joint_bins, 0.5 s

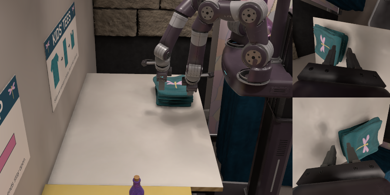R joints -27 38 36 79 -29 42 -129, 431 -79 154, 0 -36 -93, 0 -93 36, 35. L joints -27 16 68 93 113 37 -82, 290 -65 141, 0 -63 -78, -4 78 -63, 35. Torso joints 825. Base. Camera 416 1510 967, 5 -87 -49, -100 -7 2

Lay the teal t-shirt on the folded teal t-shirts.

132 114 117 132 150 136 111 106 137 102 97 170 90 105 156 106 128 128 128 128
